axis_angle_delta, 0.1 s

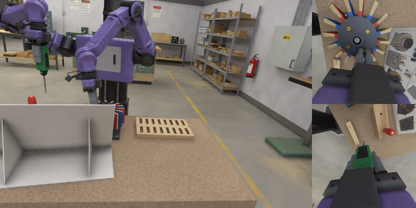R 406 -202 327, 0 1 -100, 100 0 0, 46. L 439 50 153, -2 16 -99, 99 13 0, 10. Base. Camera 1295 350 515, -93 -2 -36, -6 99 10

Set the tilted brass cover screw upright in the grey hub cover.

right position: 0.0 0.0 0.1; gripper: 3.7
left position: 0.0 0.0 -0.3; gripper: 0.0
base: 0.0 0.0 0.0
